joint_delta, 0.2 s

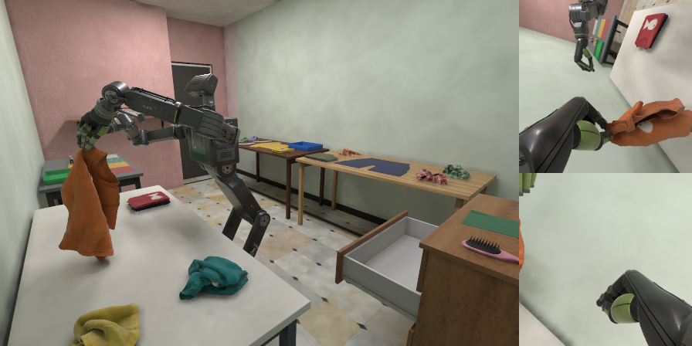R joints 76 39 -59 113 28 -68 54, 595 -98 1199, 59 14 -79, 77 20 61, 0, tips 14 51 121, 23 49 125, 3 50 126, -13 51 122, -28 53 110. L joints 112 50 -89 78 119 -65 -73, 593 223 1234, 57 0 -82, 0 100 1, 0, tips 15 -41 125, 16 -56 127, 6 -45 63, -10 -43 56, -22 -42 51. Torso joints 463. Base. Camera 634 1254 1370, -57 -77 -27, -80 60 -2

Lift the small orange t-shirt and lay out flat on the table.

R505494503483498511492500t499492501i501502501m500501500r500500500l500500500 L499488506479498499490500t505460477i510542474m500500500r500500500l500500500 B500500500
